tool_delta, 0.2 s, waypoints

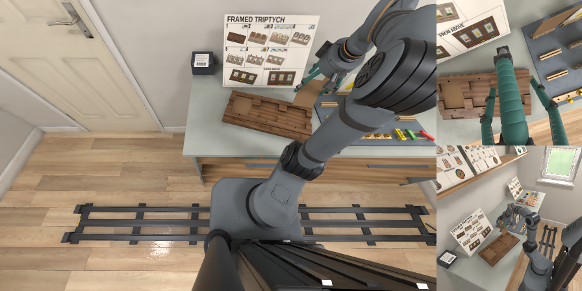R 391 432 520, 4 92 40, 93 -18 31, 105. Base. Camera 565, 0 89 47, 100 0 0

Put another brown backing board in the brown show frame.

R508452506505482505497 B500500500
